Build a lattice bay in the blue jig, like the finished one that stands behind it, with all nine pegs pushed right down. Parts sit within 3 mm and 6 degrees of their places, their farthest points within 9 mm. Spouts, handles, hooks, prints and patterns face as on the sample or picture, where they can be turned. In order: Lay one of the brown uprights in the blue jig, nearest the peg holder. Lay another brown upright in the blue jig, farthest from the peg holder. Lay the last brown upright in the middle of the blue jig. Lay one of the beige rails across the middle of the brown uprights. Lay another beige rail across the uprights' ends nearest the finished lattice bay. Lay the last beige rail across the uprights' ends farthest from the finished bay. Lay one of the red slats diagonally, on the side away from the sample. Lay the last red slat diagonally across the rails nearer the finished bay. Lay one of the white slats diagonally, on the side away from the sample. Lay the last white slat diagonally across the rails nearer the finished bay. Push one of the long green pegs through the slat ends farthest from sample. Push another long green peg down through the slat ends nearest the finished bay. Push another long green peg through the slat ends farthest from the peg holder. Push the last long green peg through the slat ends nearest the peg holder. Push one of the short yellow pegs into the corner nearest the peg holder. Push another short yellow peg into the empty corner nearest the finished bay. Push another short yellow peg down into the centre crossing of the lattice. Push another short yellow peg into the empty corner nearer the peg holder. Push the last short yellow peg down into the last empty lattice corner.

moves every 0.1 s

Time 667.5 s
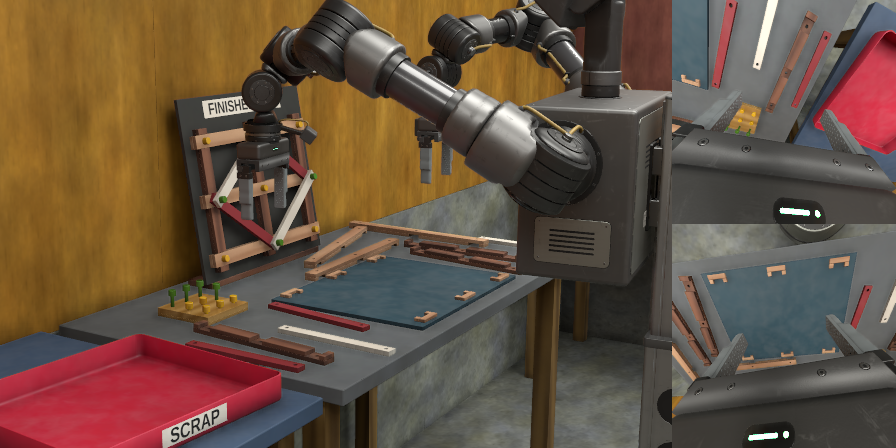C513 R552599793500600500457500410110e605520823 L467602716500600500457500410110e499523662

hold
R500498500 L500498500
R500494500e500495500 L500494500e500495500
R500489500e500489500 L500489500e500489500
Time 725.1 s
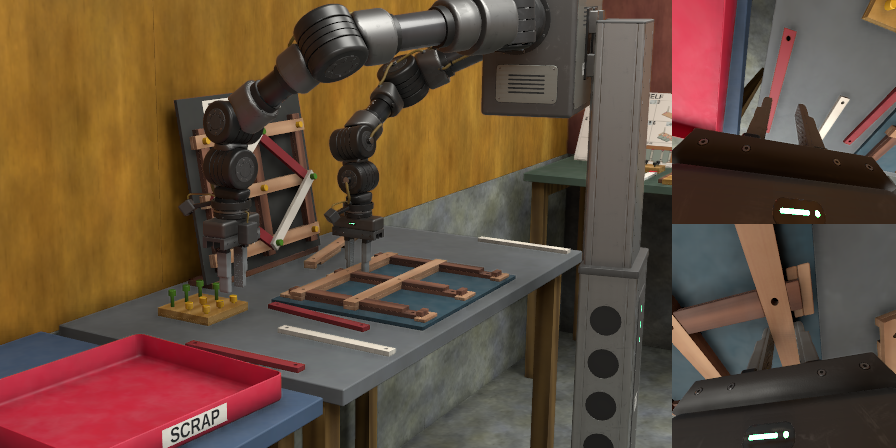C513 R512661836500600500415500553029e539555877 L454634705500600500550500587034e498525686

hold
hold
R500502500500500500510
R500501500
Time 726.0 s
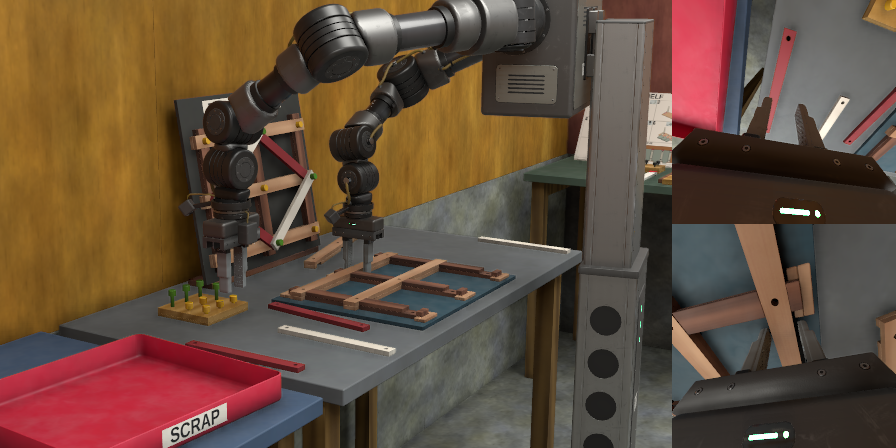C513 R512661836500600500415500553039e539555877 L454634705500600500550500587034e498525686

hold
R500495500
R501489501
R501479504
R501473511500499500518
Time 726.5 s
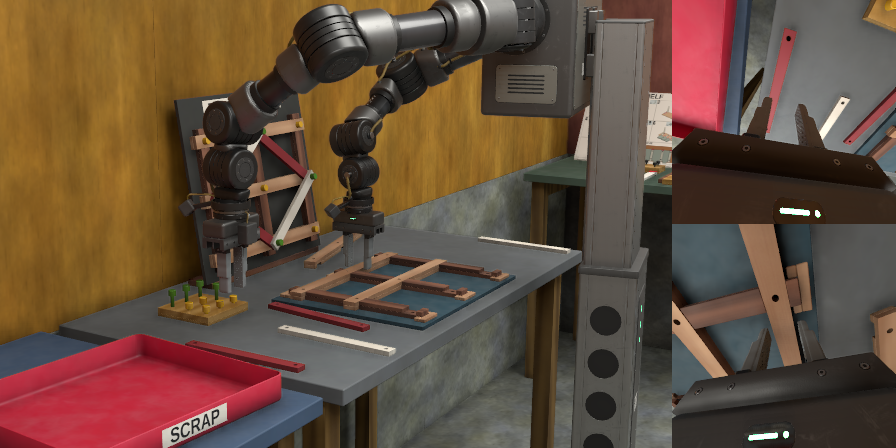C513 R513657836500600500415500553039e539553880 L454634704500600500550500587034e498525686

R499476528500498500500
R500484544500497499500
R501493554500496499500
R501497557500496500500
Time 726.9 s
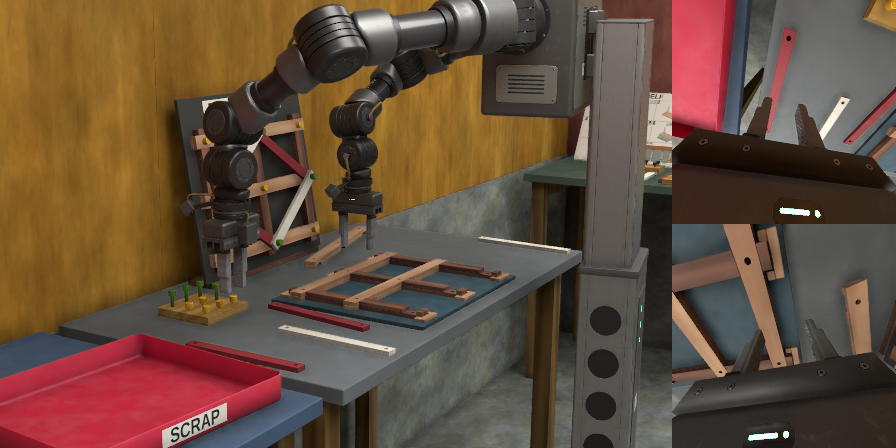C513 R512649852500600500413500550057e541545894 L454634704500600500550500587034e498525686

R501499558500496500500
R500498556500495500500
R501498556500495500500
R500498556500496500500
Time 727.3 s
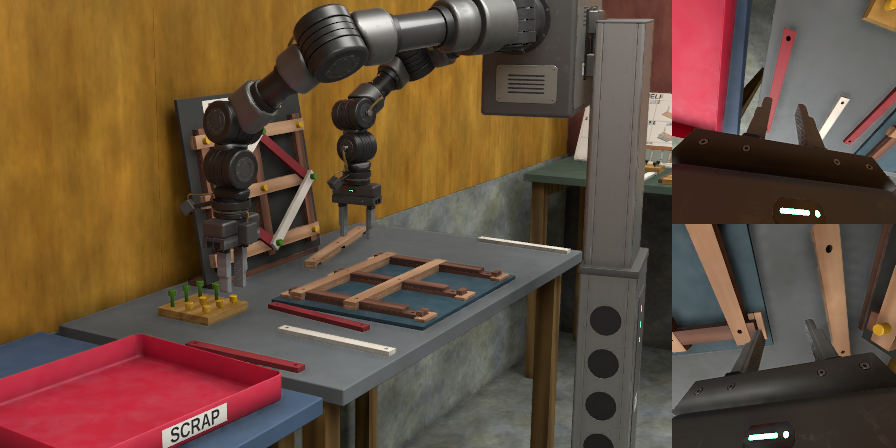C513 R512649875500600500410500544057e547541909 L454634705500600500550500587034e498525686

R499499557500496500500
R498499556500496500500
R497499556500496500500
R495499555500495500500
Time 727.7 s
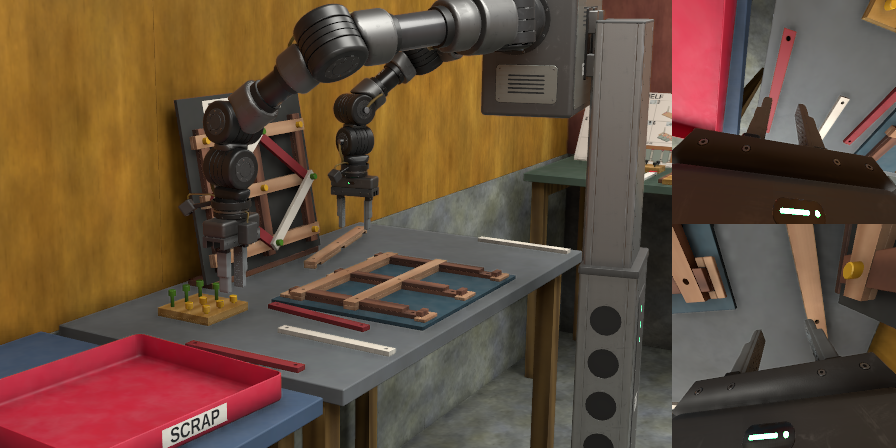C513 R511648899500600499408500539057e554538918 L454634705500600500550500587034e498525686

R491501549500495500500
R487504539501495500500
R490513523501497500500
R495520509
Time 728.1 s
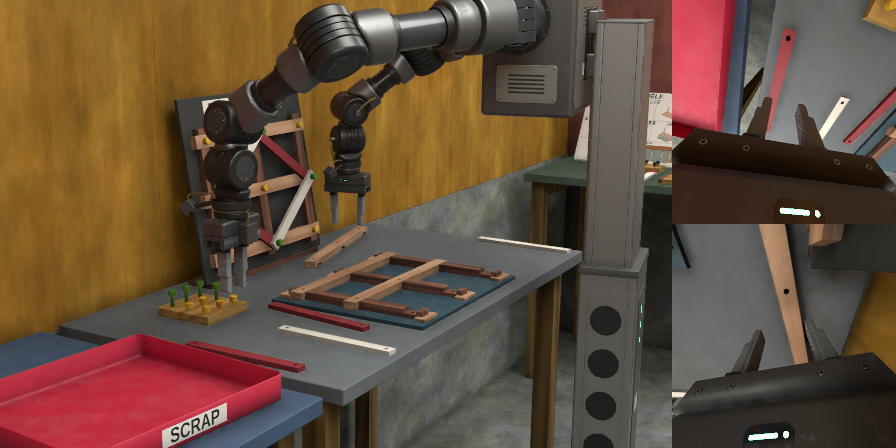C513 R507650915500600500405500532057e554540918 L454634705500600500550500587034e498525686

R499519501
R500512499
R500505500
hold
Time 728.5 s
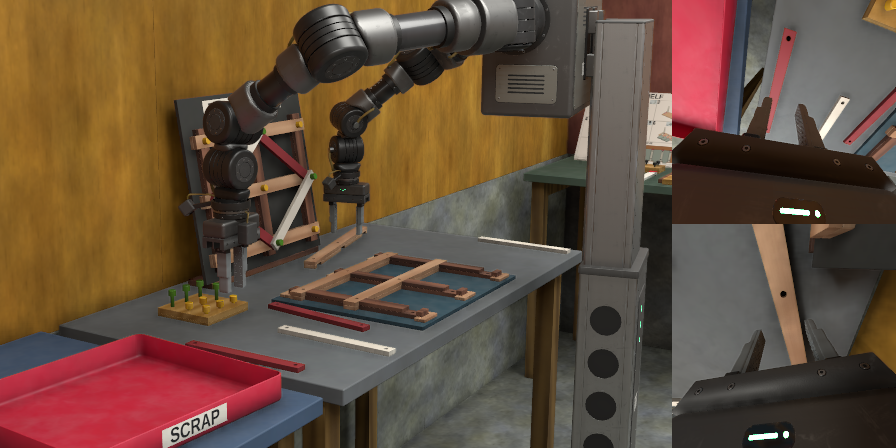C513 R507656916500600500405500532057e553545915 L454634705500600500550500587034e498525686

R500500500
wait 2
R500503500
R500507500
R500513500
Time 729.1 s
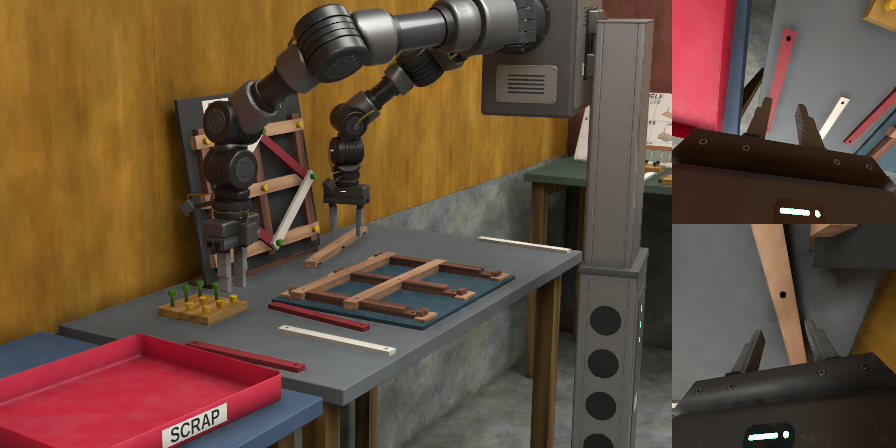C513 R507657916500600500405500533057e553546914 L454634705500600500550500587034e498525686

R500515501
R500513500
R500508500
hold
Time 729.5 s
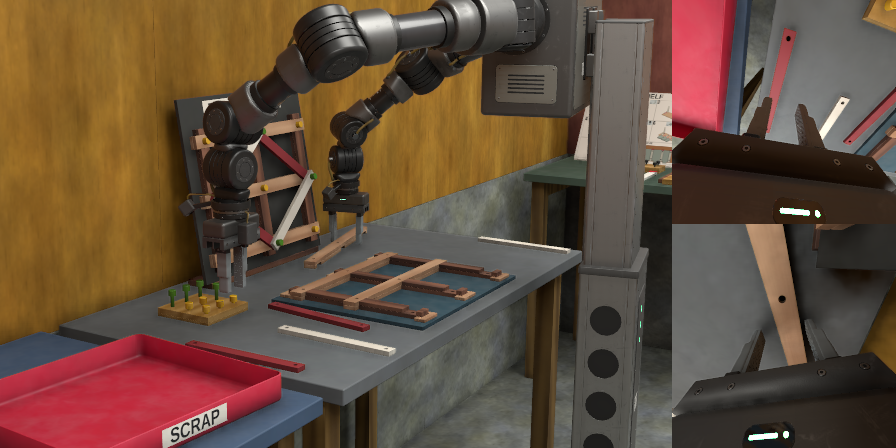C513 R506663916500600500405500532057e552550911 L454634705500600500550500587034e498525686

hold
hold
R500500500500500500460
R500500500500500500460
